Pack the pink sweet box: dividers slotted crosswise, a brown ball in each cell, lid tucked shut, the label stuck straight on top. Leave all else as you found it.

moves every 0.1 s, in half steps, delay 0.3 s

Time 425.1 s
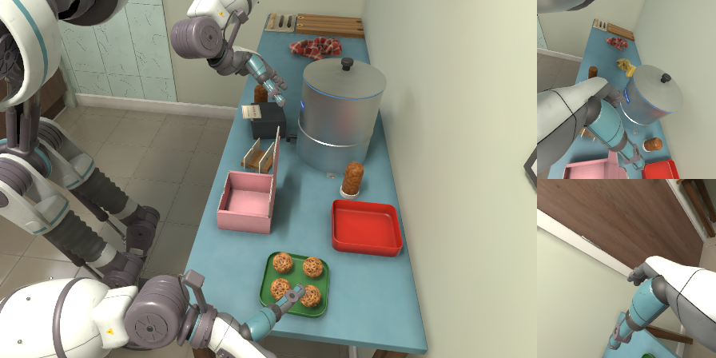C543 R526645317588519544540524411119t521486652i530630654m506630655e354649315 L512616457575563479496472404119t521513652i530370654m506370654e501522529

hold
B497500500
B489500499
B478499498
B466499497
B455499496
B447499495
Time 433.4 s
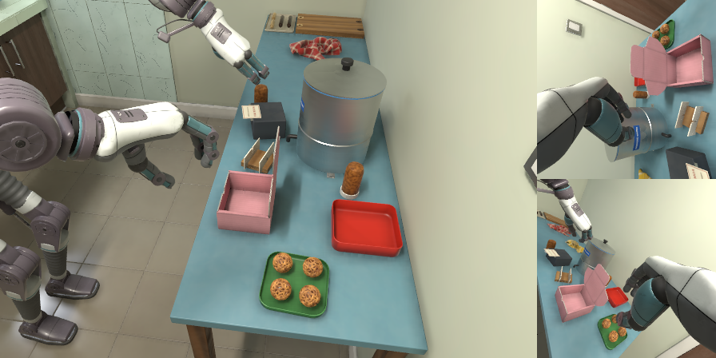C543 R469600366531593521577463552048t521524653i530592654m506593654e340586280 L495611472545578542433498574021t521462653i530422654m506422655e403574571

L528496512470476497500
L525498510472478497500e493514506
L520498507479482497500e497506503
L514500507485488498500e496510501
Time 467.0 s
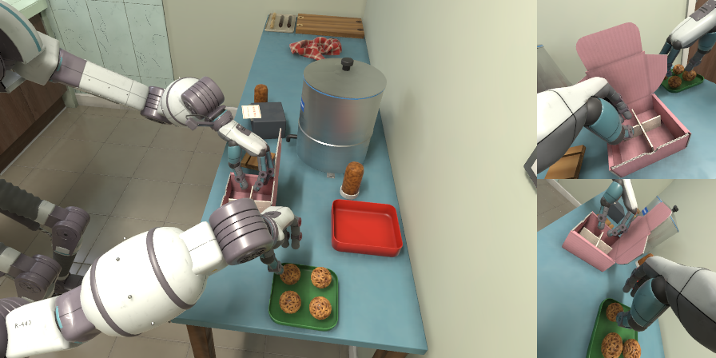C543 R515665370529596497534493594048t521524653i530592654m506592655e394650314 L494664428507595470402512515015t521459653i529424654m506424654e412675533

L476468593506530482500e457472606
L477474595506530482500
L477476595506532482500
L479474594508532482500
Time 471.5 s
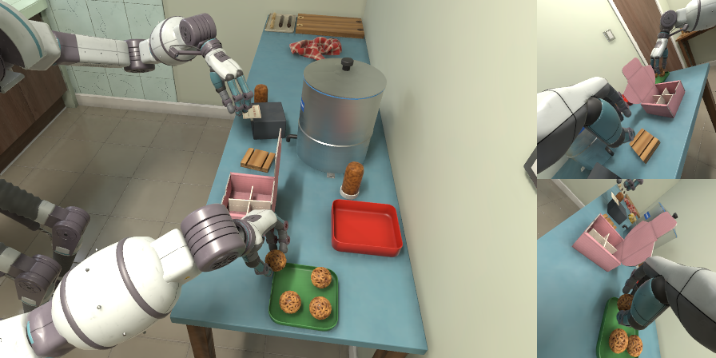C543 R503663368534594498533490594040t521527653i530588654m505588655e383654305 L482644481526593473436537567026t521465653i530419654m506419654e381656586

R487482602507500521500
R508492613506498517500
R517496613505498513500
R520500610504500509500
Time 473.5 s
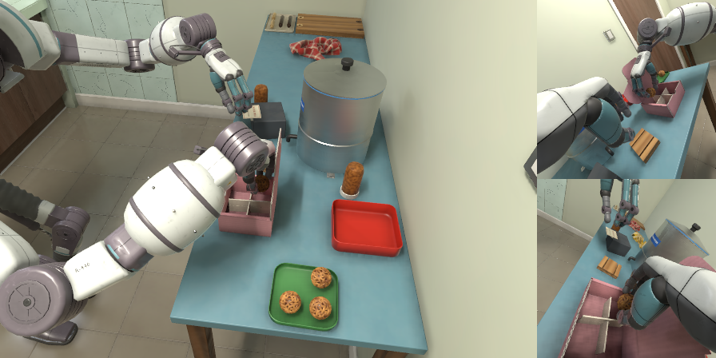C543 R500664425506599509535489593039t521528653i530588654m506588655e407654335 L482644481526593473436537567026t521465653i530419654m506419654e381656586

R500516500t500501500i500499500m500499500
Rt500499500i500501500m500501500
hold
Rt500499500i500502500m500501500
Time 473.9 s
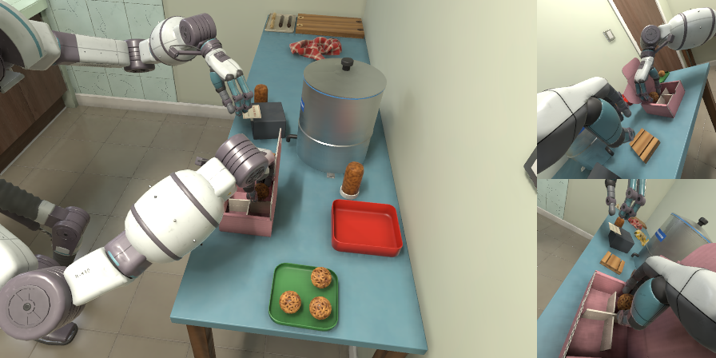C543 R500670425506599509534489593040t521528653i530587655m506588655e405658335 L482644481526593473436537567026t521465653i530419654m506419654e381656586

Rt500499500m500501500
Rt500498500i500502500m500502500
Rt500499500i500502500m500503500
Rt500499500m500502500
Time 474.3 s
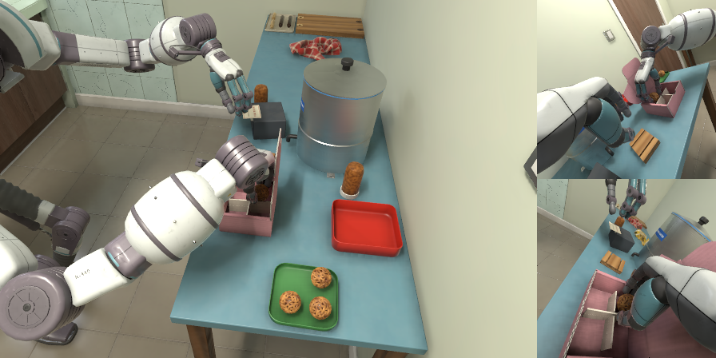C543 R500670425506599509534489593042t521526653i530589655m506589655e405658335 L482644481526593473436537567026t521465653i530419654m506419654e381656586

hold
hold
R500470500
R499444494t500498500i500501500m500500499
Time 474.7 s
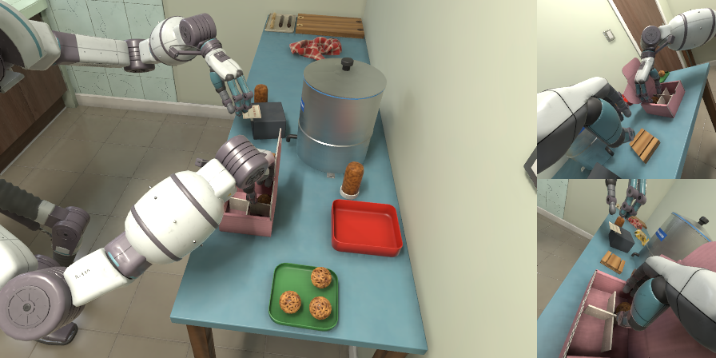C543 R500670425506599509534489593046t521525653i530591655m506592655e405658335 L482644481526593473436537567026t521465653i530419654m506419654e381656586

R492440467499500494500
R483462432496502493500e475482444
R476486407496502491500
R473502395495502489500
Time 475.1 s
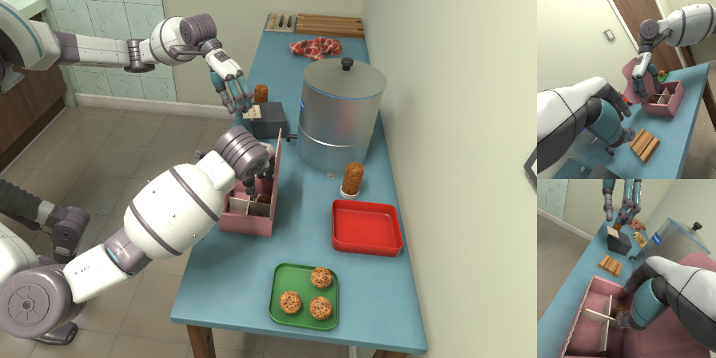C543 R499663424506599509534489593047t521525653i530592655m506592655e406655334 L482644481526593473436537567026t521465653i530419654m506419654e381656586

R473510393495502489500
R473508395495502487500
R477508394493502487500
R485506392493502487500
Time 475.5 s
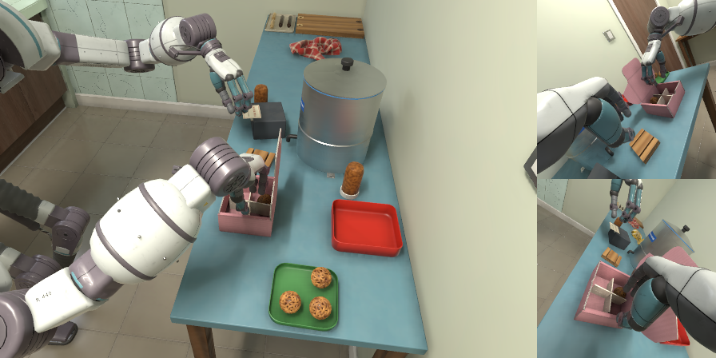C543 R495660404515599506535489593048t521524653i530592655m506592654e397654321 L482644481526593473436537567026t521465653i530419654m506419654e381656586

R499506393493502487500e447488447
R515510397493502487500e458486457
R537510402493502487500
R553512410493502487500
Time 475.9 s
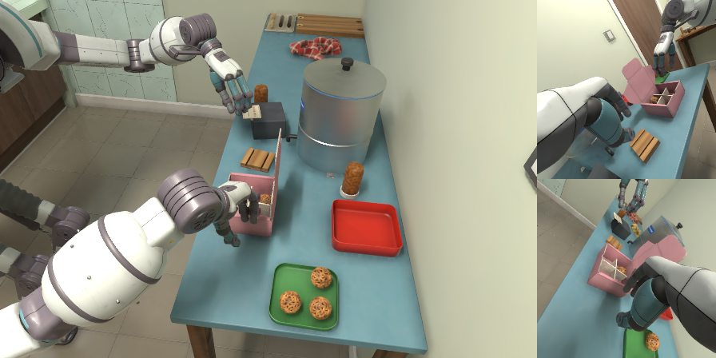C543 R491662381525597501535490593048t521524653i530592655m506592654e384655307 L482644481526593473436537567026t521465653i530419654m506419654e381656586

R569510424493502487500
R576512435493502489500
R568510452496502491500
R551506466496502493500
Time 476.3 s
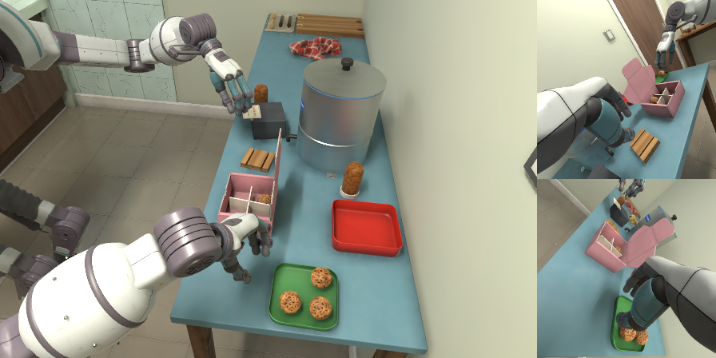C543 R502664359535594495536491593048t521524653i530592655m506592654e379652301 L482644481526593473436537567026t521465653i530419654m506419654e381656586

R529502484497502495500
hold
hold
hold
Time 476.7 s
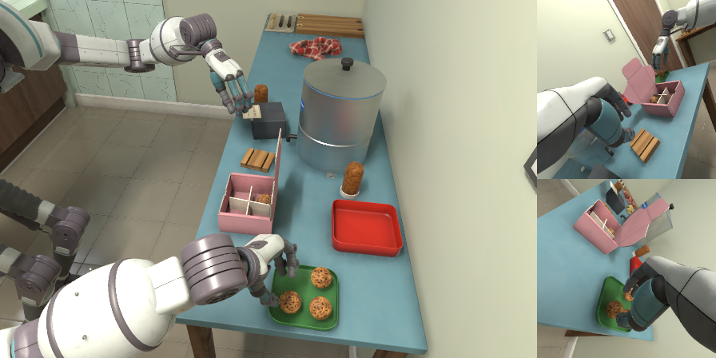C543 R513665351539592493536492593048t521524653i530592655m506592654e383651305 L482644481526593473436537567026t521465653i530419654m506419654e381656586

R502526501
R506548500
R510554499
R510542499
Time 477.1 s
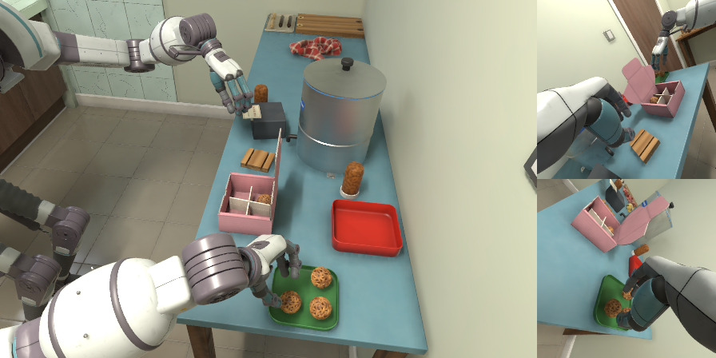C543 R514667351540591492536492593048t521524653i530592655m506592654e383652305 L482644481526593473436537567026t521465653i530419654m506419654e381656586

R510534499
R508530500e501504504
R506520499
hold
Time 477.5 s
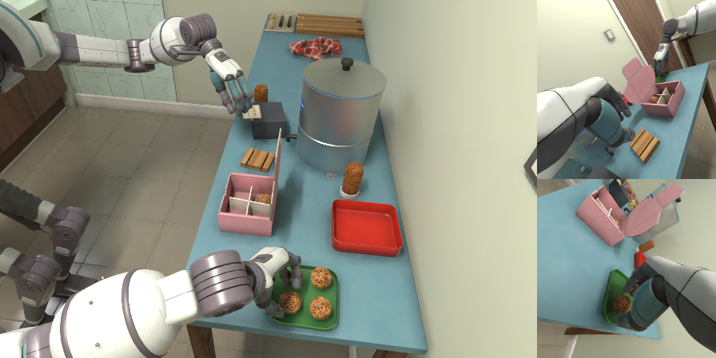C543 R516676351540592492536492593048t521524653i530592655m506592654e383656307 L482644481526593473436537567026t521465653i530419654m506419654e381656586

hold
Rt500502500i500498500m500499500
Rt500505500i500495500m500496500
Ri500495500
Rt500504500i500495500m500496500
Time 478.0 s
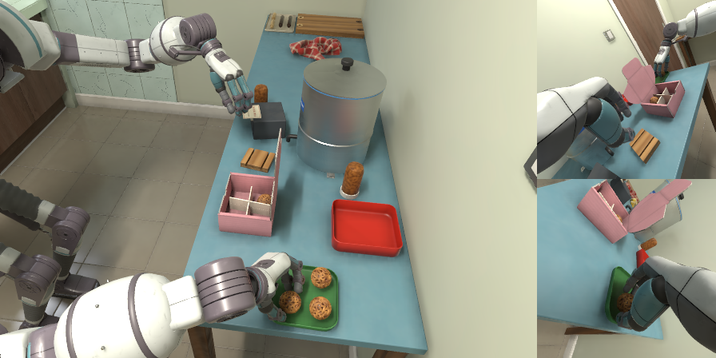C543 R516679351540592492536492593048t521524653i530592655m506592654e383656307 L482644481526593473436537567026t521465653i530419654m506419654e381656586

Rt500499500i500499500m500496500
Rt500502500i500498500m499500500
Rt501505499i500497499m500501500
hold
Ri500496499m500498499
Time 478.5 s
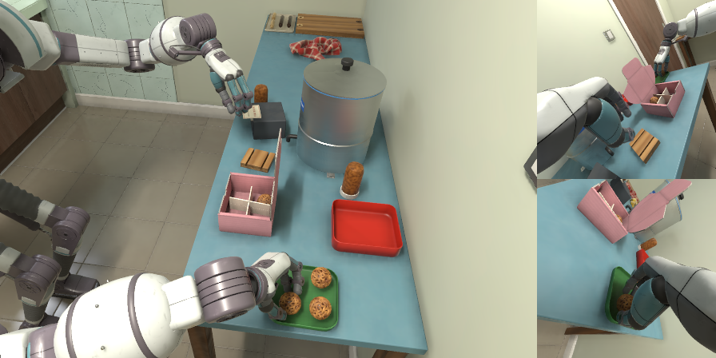C543 R516679351540591492536492593041t521526653i530588655m506587654e383656307 L482644481526593473436537567026t521465653i530419654m506419654e381656586

Rm500498500
Rt500504500
R500496502
R500482502
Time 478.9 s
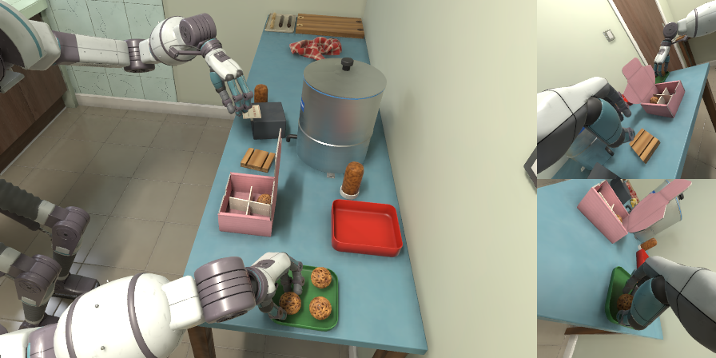C543 R516679351540591492536492593039t522528653i530587654m506588654e383656307 L482644481526593473436537567026t521465653i530419654m506419654e381656586

R499464502
R487444505
R471434516501500504500
R446446532500500506500
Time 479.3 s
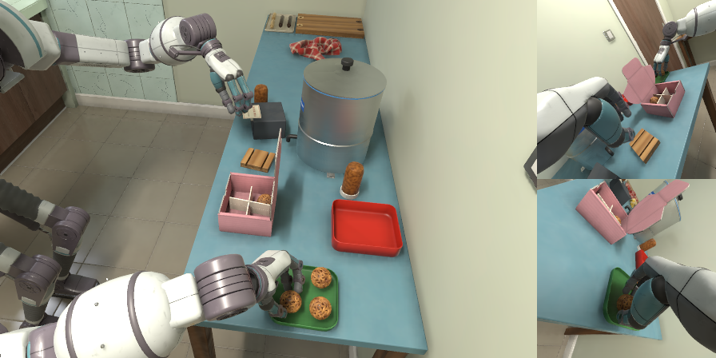C543 R517677351540591492536492593039t521528653i530586654m506588655e383656307 L482644481526593473436537567026t521465653i530419654m506419654e381656586

R427468547500500508500
R420480558499500513500
R426478566500500515500
R439474577500500515500e508488500
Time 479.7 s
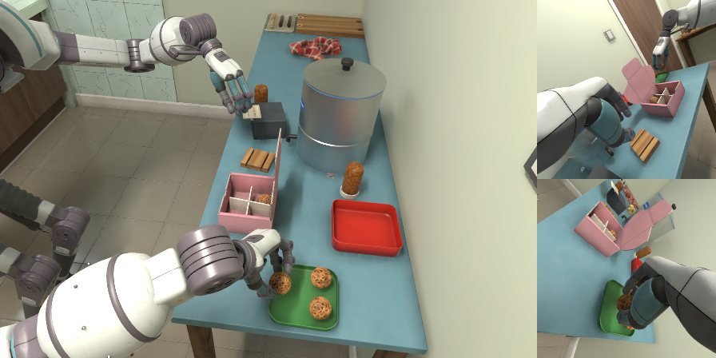C543 R508665356537592492537493593039t521528653i530586654m506588655e382652304 L482644481526593473436537567026t521465653i530419654m506419654e381656586

R456472588500500516500e526486514
R479474596501500518500
R499480601501500518500
R514488604500500516500
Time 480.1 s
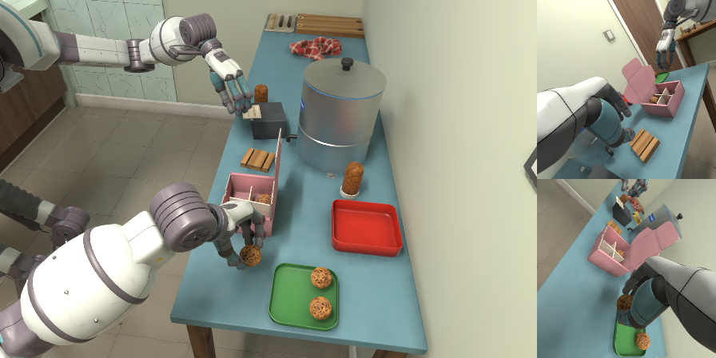C543 R493660370529595491538497593039t521528653i530586654m506588655e379651301 L482644481526593473436537567026t521465653i530419654m506419654e381656586

R522492602500500515500
R526498601502500514500
R527504596501500512500
R522508579500500508500
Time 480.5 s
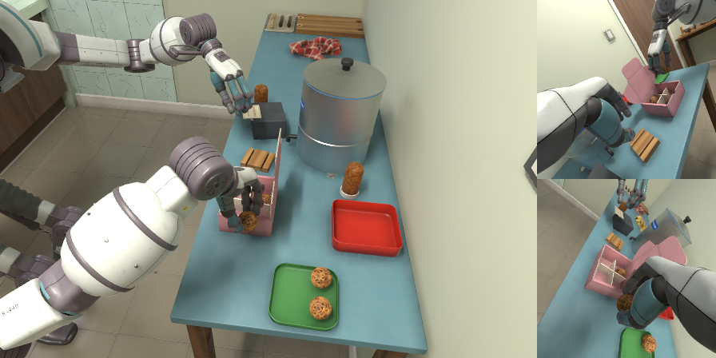C543 R493657392516598491538502592039t521528653i530586654m506588655e392649312 L482644481526593473436537567026t521465653i530419654m506419654e381656586

R515506558500500506500e531490540
R505502530t500505499m500498499
hold
hold
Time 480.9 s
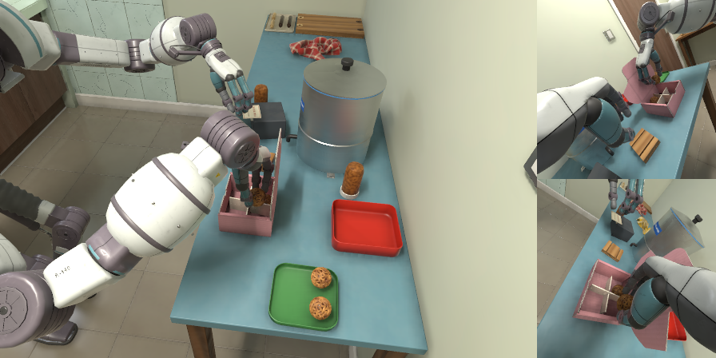C543 R498658410508599491538506592039t521528653i530586654m506588655e405647327 L482644481526593473436537567026t521465653i530419654m506419654e381656586

hold
R500526502
R500548502
R500552500
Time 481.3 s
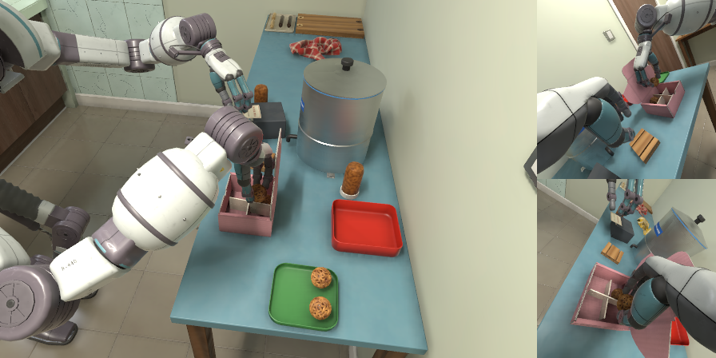C543 R498658413507599491538506592038t521528653i530586654m506588654e407646329 L482644481526593473436537567026t521465653i530419654m506419654e381656586

R500538498
R500532500
R498530500t500504500
R500518500t500501500i500499500m500499500
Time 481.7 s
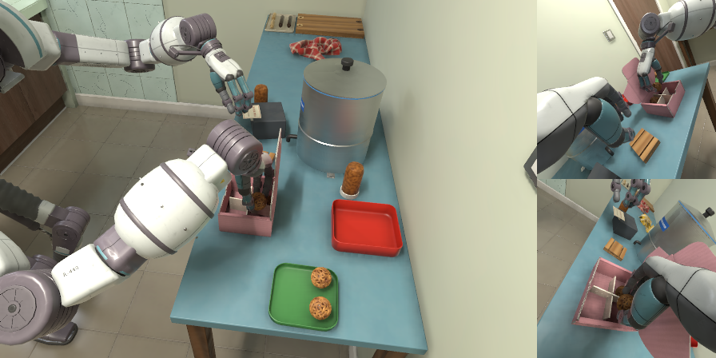C543 R498666413507599491538506593038t521528653i530586654m506588654e405650329 L482644481526593473436537567026t521465653i530419654m506419654e381656586

Rt500499500i500501500m500501500
hold
Rt500499500i500501500m500501500
Rt500499500i500501500m500501500
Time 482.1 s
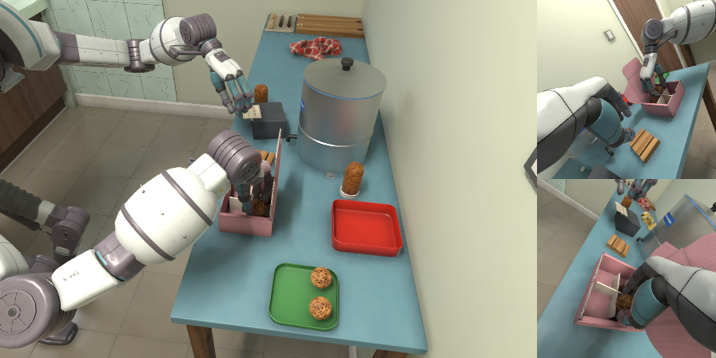C543 R498671413507599491538506593039t521528653i530587654m505588654e404653329 L482644481526593473436537567026t521465653i530419654m506419654e381656586

Rt500498500i500503500m500502500
hold
Rm500501500
hold
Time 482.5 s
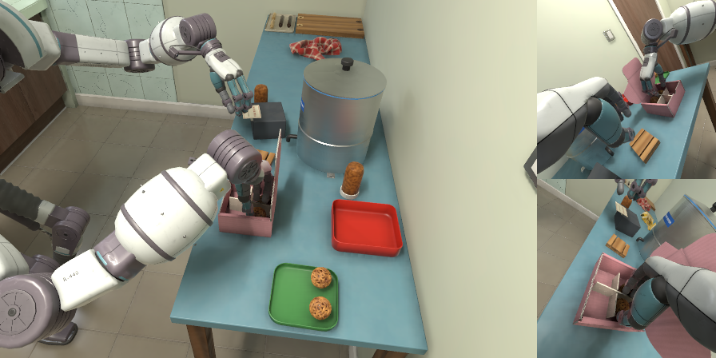C543 R498671413507599491538506593041t521527653i530588655m505589654e404653329 L482644481526593473436537567026t521465653i530419654m506419654e381656586

hold
R500470500
R499442494t500497500i500501500m500501500
R492436467499500496500m500502500
R481460435499498494500t500498500i500502500
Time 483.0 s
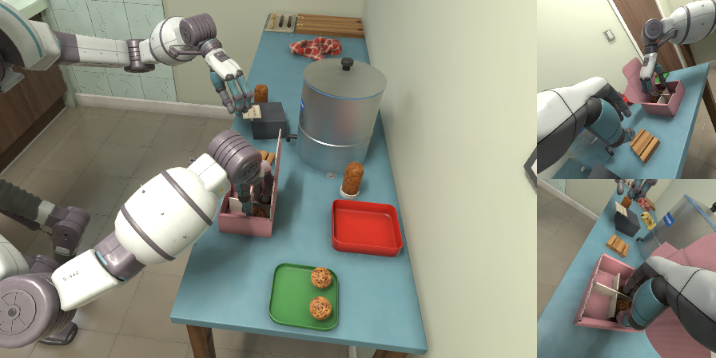C543 R498671413507599491538506593044t521526653i530590654m505590654e404653329 L482644481526593473436537567026t521465653i530419654m506419654e381656586

R476482407500496494500i500501500
R475500393502494493500e442500426
R478510388500494492500
R484506390499494490500
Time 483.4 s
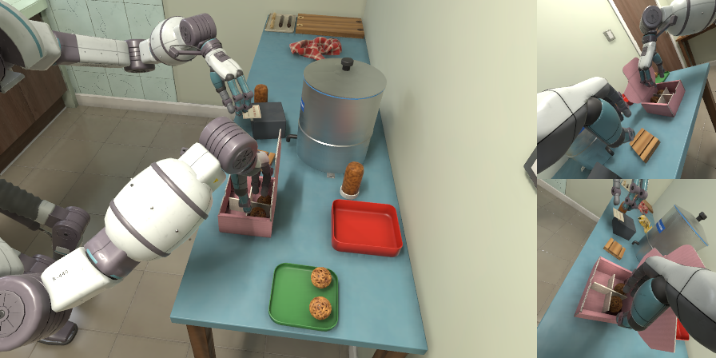C543 R495659404511599490537505593048t521524653i530592655m505592654e400649321 L482644482526593473436537567026t521465653i530419654m506419654e381656586

R495506392499492488500
R513504396500490484500
R547508418499488482500
R579510445499488482500
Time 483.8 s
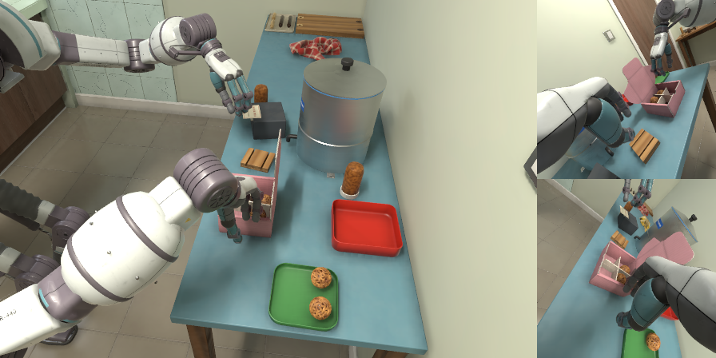C543 R492660380518598492533502594048t521523653i530592655m505592654e387649306 L482644481526593473436537567026t521465653i530419654m506419654e381656586

R599512477498490484500
R609514497498492486500e556488550
R610514509498494486500
R604514513499494488500
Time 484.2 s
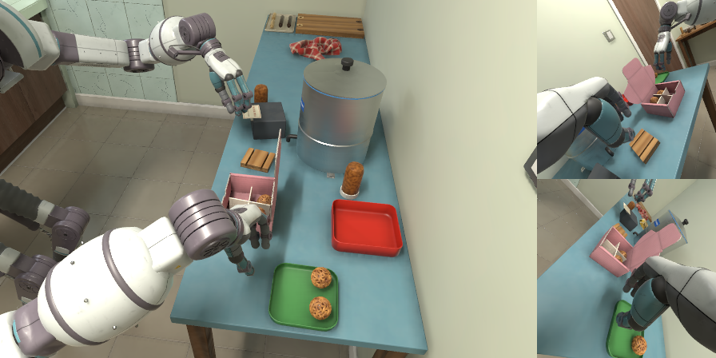C543 R504662364532595494524498597048t521523653i530592655m505592654e388650308 L482644481526593473436537567026t521465653i530419654m506419654e381656586

R584514516498496490500
R563510513498498492500
R535504508
R511500503499500496500
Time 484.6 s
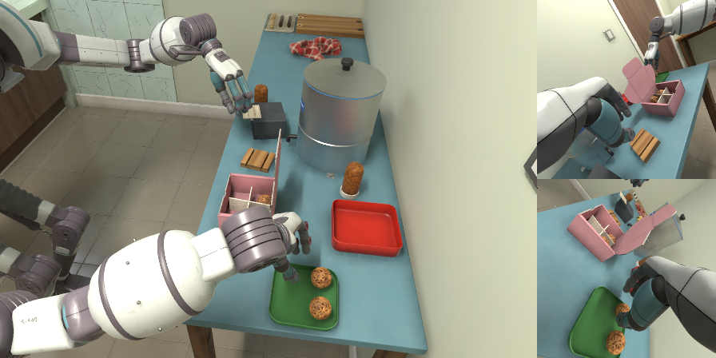C543 R524664365539592496519496598048t521523653i530592655m505592654e398647318 L482644481526593473436537567026t521465653i530419654m506419654e381656586

hold
hold
R502524500
R502548500
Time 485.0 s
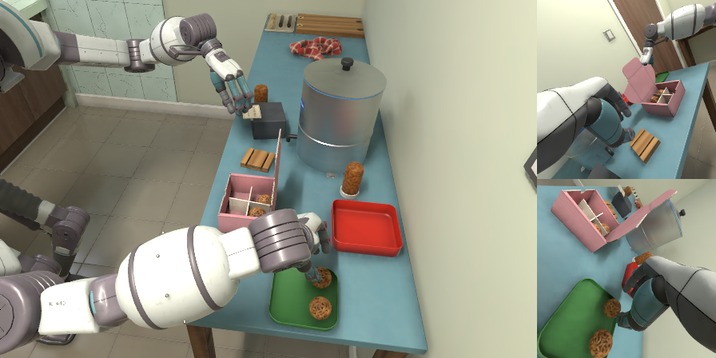C543 R533666367542591496518496598048t521523653i530592655m505592654e404645324 L482644481526593473436537567026t521465653i530419654m506419654e381656586

R506552499
R508538498
R508534500
R508532500
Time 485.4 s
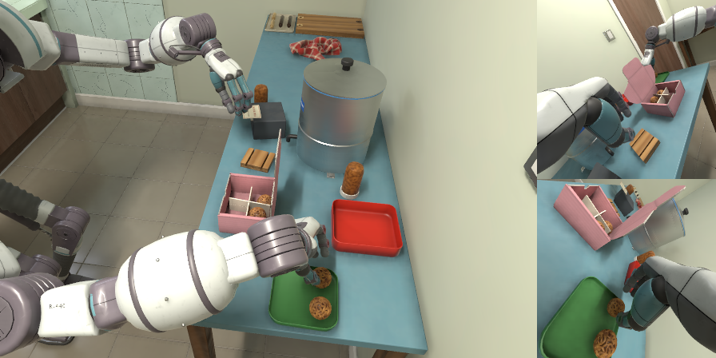C543 R533672366542590496518496598048t521523653i530592655m505592654e403649325 L482644481526593473436537567026t521465653i530419654m506419654e381656586

R508518500
hold
Rt500504500i500497500m500497500
Rt500506500i500496500m500495500
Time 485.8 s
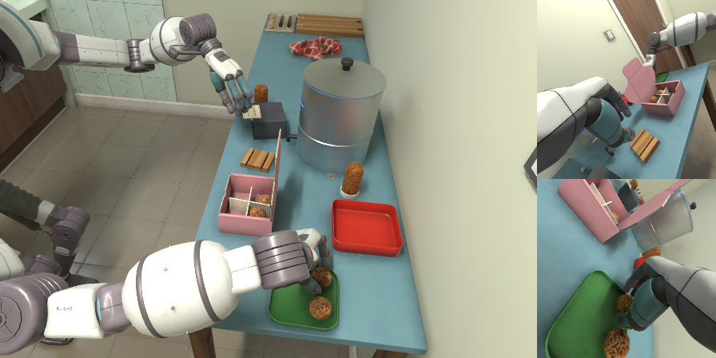C543 R535679366542590496518496598048t521523653i530592655m505592654e403651326 L482644481526593473436537567026t521465653i530419654m506419654e381656586

hold
Rt500505500i500495500m500495500
R500504498t500499500m501500500
Ri500495500
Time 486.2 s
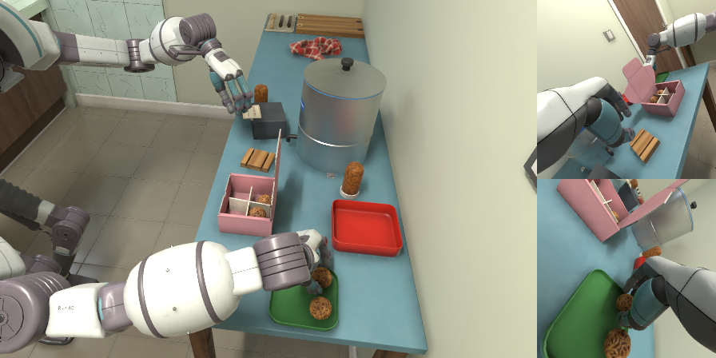C543 R535679366543590496518496598042t521527653i530590654m505589655e403651327 L482644481526593473436537567026t521465653i530419654m506419654e381656586

Rt500504499i500499499m500498499
Rt501507499
Rt501506499i500501500
hold
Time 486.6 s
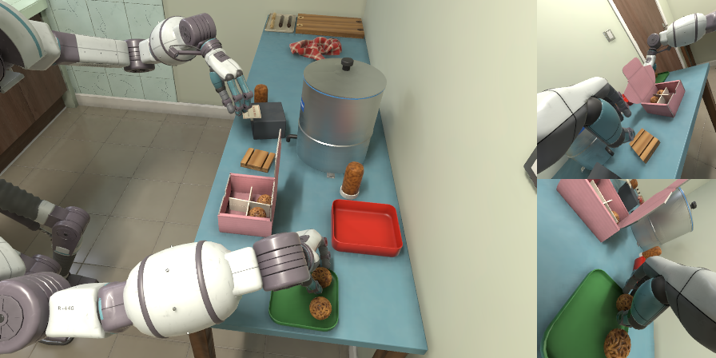C543 R535679366543590496518496598041t521526654i530586655m506589655e403651327 L482644481526593473436537567026t521465653i530419654m506419654e381656586

Ri500499500
Ri500498500
Rt499504500
R500490502
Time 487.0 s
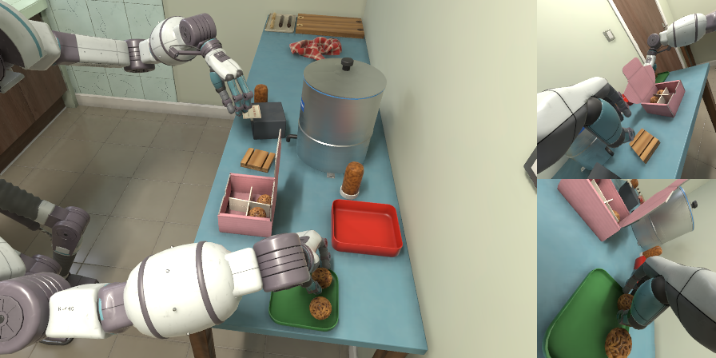C543 R535679366543590496518496598039t522528653i530588654m505589655e403651327 L482644481526593473436537567026t521465653i530419654m506419654e381656586

R500470500
R490450501500502502500t500503499e500476484
R469436500501504506500i500499500
R442444500504510509500
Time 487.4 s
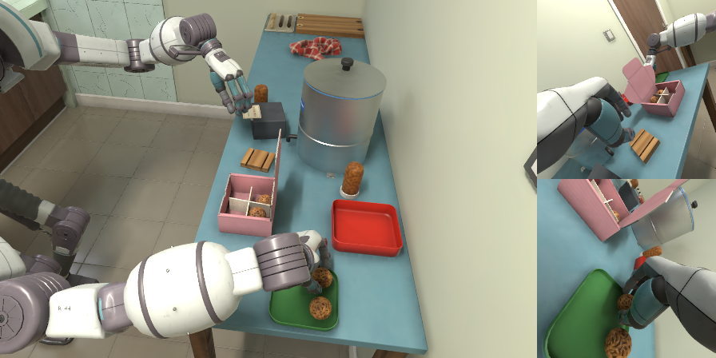C543 R535678366543590496518496598039t521528654i530587655m505589655e404650326 L482644481526593473436537567026t521465653i530419654m506419654e381656586

R418464500507514513500
R399480501510518516500t500504500
R395484500511520520500m501497499
R395478502512522522500t500505499i500498499e440508443
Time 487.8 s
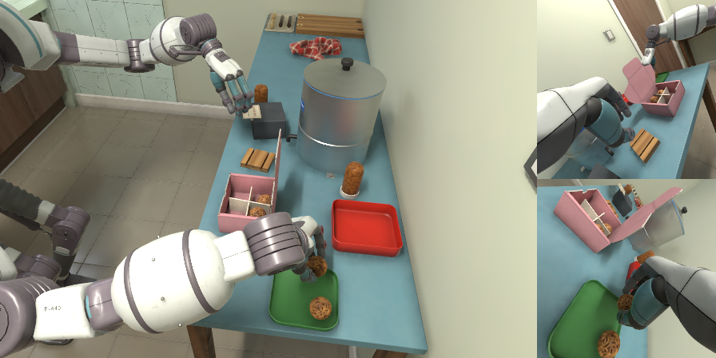C543 R529667366539592495522496597039t521528653i530588655m505589655e401647321 L482644481526593473436537567026t521465653i530419654m506419654e381656586

R397474508512524524500e443500446
R405474524515524525500e455498460
R419476546515524525500e474502480
R441478569512524524500e498504499
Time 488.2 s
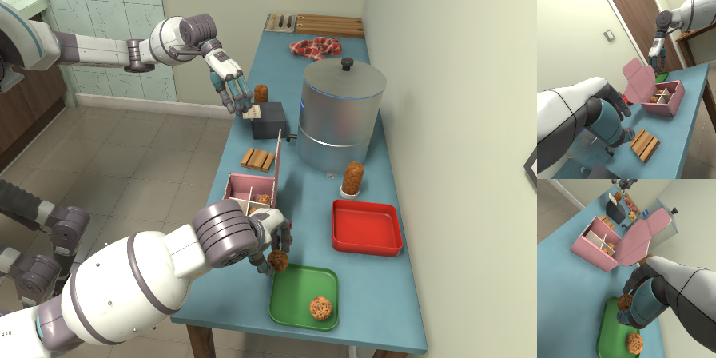C543 R504662367525597497539492592039t521528653i530587654m506589654e385651305 L482644481526593473436537567026t521465653i530419654m506419654e381656586

R461484590512522522500e519506518
R477490605511520520500
R489494610508516516500
R497498608508514515500
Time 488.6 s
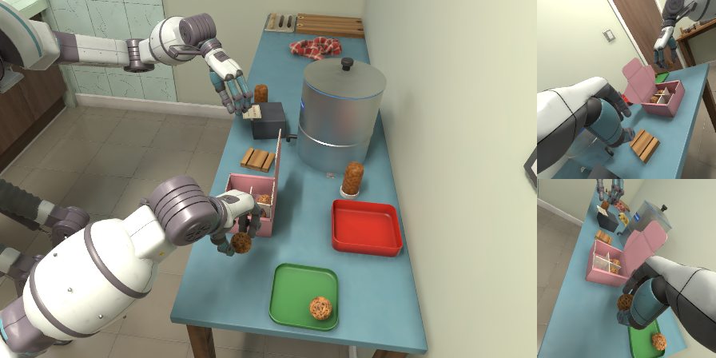C543 R487657378509600503556492582039t521529653i530587654m506589654e383651304 L482644481526593473436537567026t521465653i530419654m506419654e381656586

R503502609507512511500
R507506608506510509500
R509504607506510509500
R508504595504510507500
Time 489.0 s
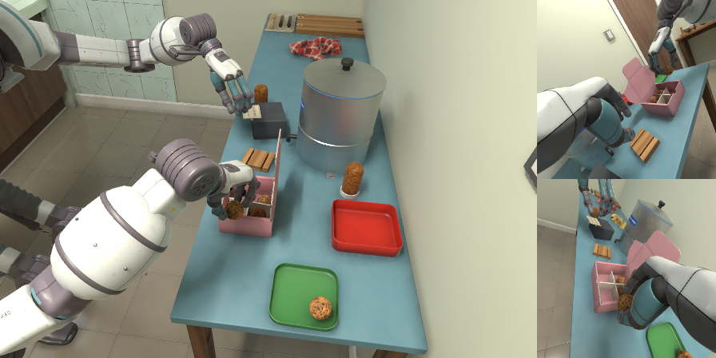C543 R485656399499600509566494575039t521529653i530587654m506589654e390653312 L482644481526593473436537567026t521465653i530419654m506419654e381656586

R504502573503506505500
R503502543503504503500e516498523
R502500516
R500500502
